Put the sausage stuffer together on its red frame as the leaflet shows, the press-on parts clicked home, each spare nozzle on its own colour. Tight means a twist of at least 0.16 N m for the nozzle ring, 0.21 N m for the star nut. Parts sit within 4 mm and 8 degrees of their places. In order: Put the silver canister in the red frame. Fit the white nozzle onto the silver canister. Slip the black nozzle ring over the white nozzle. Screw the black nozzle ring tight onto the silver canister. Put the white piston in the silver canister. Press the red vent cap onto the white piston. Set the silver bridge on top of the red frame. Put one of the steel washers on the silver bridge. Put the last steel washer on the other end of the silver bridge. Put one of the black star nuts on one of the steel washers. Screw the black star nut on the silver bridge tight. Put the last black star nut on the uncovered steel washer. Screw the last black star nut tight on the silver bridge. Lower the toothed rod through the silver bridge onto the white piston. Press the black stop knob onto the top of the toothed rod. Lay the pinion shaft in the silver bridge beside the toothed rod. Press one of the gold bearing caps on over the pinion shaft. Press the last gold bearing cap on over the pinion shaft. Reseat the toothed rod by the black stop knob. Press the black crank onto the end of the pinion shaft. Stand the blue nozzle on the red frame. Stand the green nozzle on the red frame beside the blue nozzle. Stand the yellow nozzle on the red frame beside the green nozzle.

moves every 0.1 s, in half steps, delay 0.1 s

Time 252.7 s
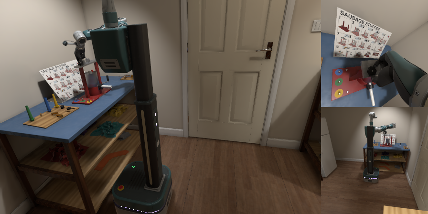C525 R339574621499600499440500580009t507530623i516563625m507545563r490543556l478542551e425513643

R499454493t501499500i500502500
R494448480500498500500t501499500i500502500
R491460466500496500500t502495500i500505500m500499502r500499502l500499501
R483492446500492500500t505489501i500511501m500499506r500498504l501498503e467482487
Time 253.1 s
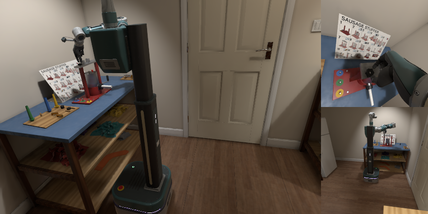C525 R338567619498600499439499579012t507528623i516565625m507545563r490543556l478542551e426511643

R478522431500488500500t506489501i500510500m500498507r500497505l501497504e452490483
R475552422500488500500t505493501m500499507r500499506l501499505e440502481
R475574422500488500500m499500506e433516479
R477586427500490500500t502499500r500501503l500500503e431524477
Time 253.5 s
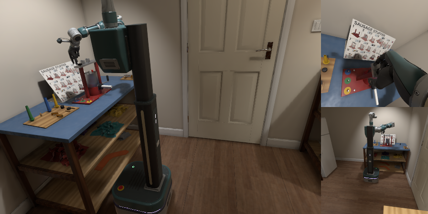C525 R334571607498600499434499575027t513517624i516576625m507542570r490540561l479539556e416509639

R480590432500490500500m500501502r500500502e433528474
R481592437500490500500r500500502l500500502
R481594439500490500500
R480596441499492501500r500499501
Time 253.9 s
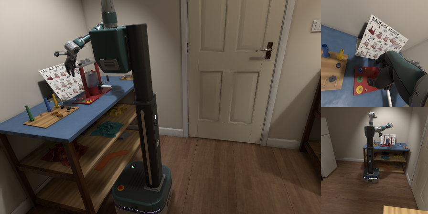C525 R329590593499600499428500570029t515517624i515577625m506543574r490541565l479539559e401515634

R483598441499492501500r500499501e439552460
R483596441500490500500
R481594442500490500500
R481590442500490500500
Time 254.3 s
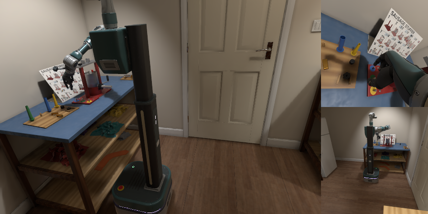C525 R324611580499600498424501565029t515516624i515577625m507543574r490540566l479539559e388526625

R483584446501490501500e460556455
R487568456500492503500e470540462
R491550469
R497526483500498500500
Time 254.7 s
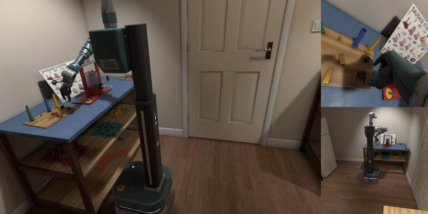C525 R320628570499600498420501560029t515516624i515577625m507543574r490540566l479539559e379537616

hold
hold
hold
hold
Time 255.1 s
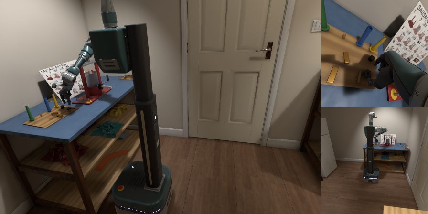C525 R320632568500600498419501559029t515516624i515577625m507543574r490540566l479539559e378540614

hold
hold
R501498499
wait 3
R501512499
R501528499
R504540499
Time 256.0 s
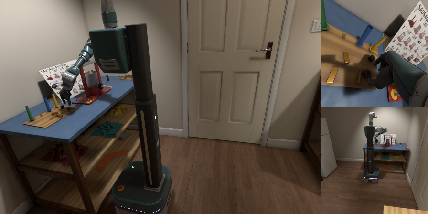C525 R320634568500600498419501559029t515516624i515577625m507543574r490540566l479539559e378540614

R503542500
R501536499
R501526499e496512490
R501514499e496502493
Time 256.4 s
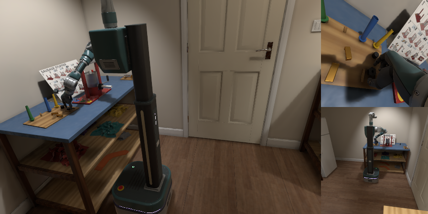C525 R320642568500600498419501559029t515516624i515577625m507543574r490540566l479539559e378546612

Re499504496
hold
Rt500503500i499498500
Rt500505500i499496500
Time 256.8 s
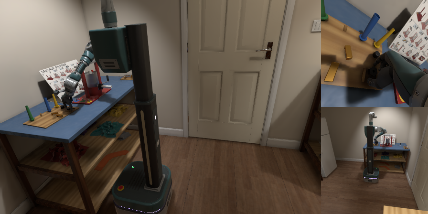C525 R320643568499600498419501559029t515517624i515577625m507543574r490540566l479539559e378547611

hold
Rt500504500i500496500
Rt500503500i500496500
Rt500503500i500496500
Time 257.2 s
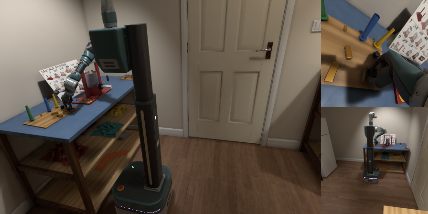C525 R320643568499600498419501559022t515522624i515573625m507543574r490540566l479539559e378547611

Rt500503500i500496500
Rt500503500i500495500
Rt500504500
Rt500504500i500495500
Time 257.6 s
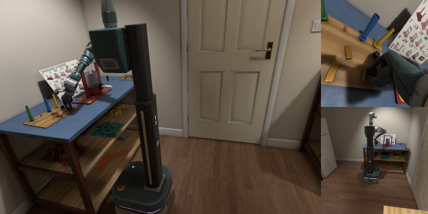C525 R320643568499600498419500559016t515525624i514569625m507543574r490540566l479539559e378547611

Rt500499500i501499500
R503500497t501505499i502492499m500500499r500500499l500500499
Rt501512497i502486496m500500497r500500497l500500497
Rt501517496i502483495l501500497
Rt501514496i501487496m500500497r500500497
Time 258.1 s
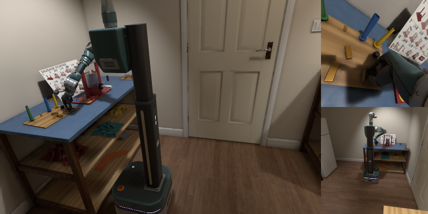C525 R320643568499600498419501559014t515526624i515567625m507543573r490540565l478539558e378547611

Rt501510498i501492499m500500497r500500497l501501498
Rt501508498i501494499m500500497l500500498
Rm500500497r500500497l500500498
Rm500500497r500500497l500500498
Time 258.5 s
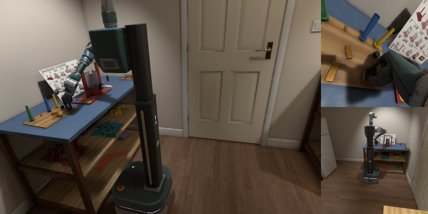C525 R320643568499600498419501559014t515527624i515567625m507544569r490540561l479540555e378547611

Rm500500497l500501498
Rm500500497r500501498l500501498
R501488499501500499500m500501498
R504466499500498494500
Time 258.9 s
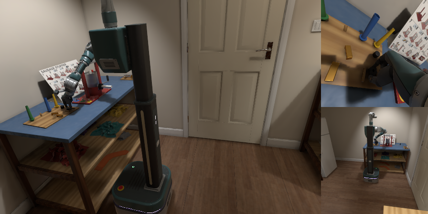C525 R320643568499600498419501559014t515526624i515567625m507544565r490540558l479541553e378547611

R516454501497488492500r499501499l500501499
R537456508496472487500
R562468514496456484500
R584478518493446487500i501492498r500502499e568474573
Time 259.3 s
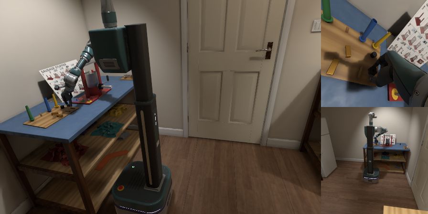C525 R324635569506600497414506551014t515527624i515567625m507544564r490541557l478542552e381540617

R599484519491442492500t501510498i501490498m500500499e595492585
R609486520491440494500t501512497i501488497e617504587
R613486519492440500500t501513497i502487497e629504580
R615488520492442506500t502515496i503485495e639506567
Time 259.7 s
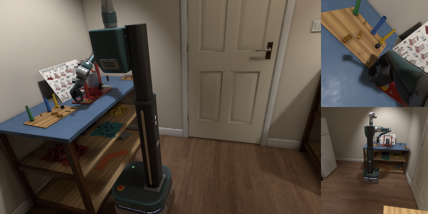C525 R344631573513599497402513511014t515527624i515567625m507544563r490543556l478542551e399537634

R613488519494444511500t502517496i503483495m500501500e648504555
R609486517497446514500e652504540
R593486513499454516500i502485495e643502526
R571490511500466514500e612498512
